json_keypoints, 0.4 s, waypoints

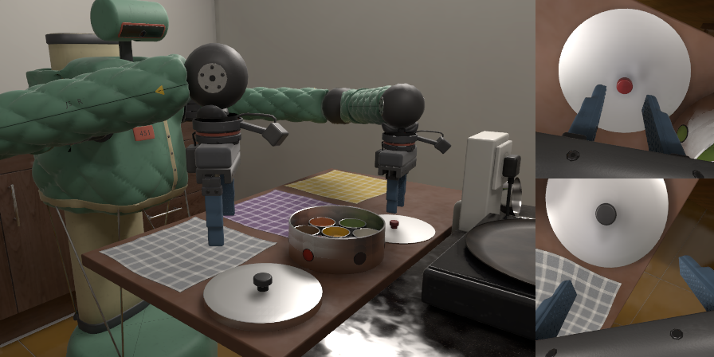R 789 -471 913, 0 0 -100, 50 -87 0, 110. L 916 -45 837, 0 0 -100, 0 -100 0, 40. Base. Camera 1189 -958 1146, -53 81 -26, 84 54 -2
{"right": {"points": [789.5, -471.4, 1032.8, 756.5, -414.8, 913.0, 821.6, -527.3, 912.5]}, "left": {"points": [916.7, -45.5, 957.5, 916.4, -75.2, 837.4, 916.3, -15.4, 837.5]}, "base": [0.0, 0.0, 0.000]}

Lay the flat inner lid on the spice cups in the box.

{"right": {"points": [789.4, -471.2, 1032.7, 756.5, -414.6, 913.0, 821.5, -527.2, 912.5]}, "left": {"points": [914.1, -45.1, 916.4, 914.0, -75.1, 796.4, 914.2, -15.3, 796.4]}}
